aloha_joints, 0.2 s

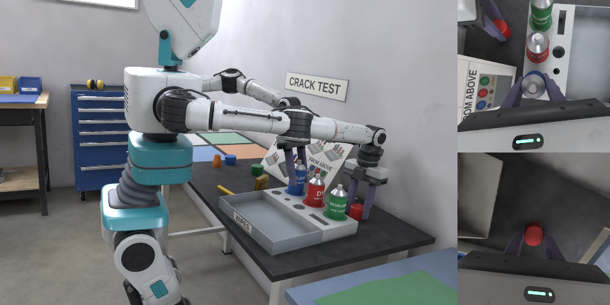R joints 88 21 -102 30 -80 82 -8, 643 -307 19, 0 0 -100, 29 -96 0, 45. L joints 101 -8 -105 66 -74 61 4, 490 -171 86, 11 -28 -95, -93 -37 0, 51. Torso joints 358. Base. Camera -148 -1114 489, 35 89 -28, 94 -35 8
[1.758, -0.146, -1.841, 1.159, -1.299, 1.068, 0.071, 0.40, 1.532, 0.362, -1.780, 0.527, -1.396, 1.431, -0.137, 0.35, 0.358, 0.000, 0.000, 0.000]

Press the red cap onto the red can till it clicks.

[1.750, -0.147, -1.847, 1.160, -1.306, 1.060, 0.073, 0.36, 1.532, 0.363, -1.780, 0.529, -1.396, 1.431, -0.136, 0.31, 0.358, 0.000, 0.000, 0.000]
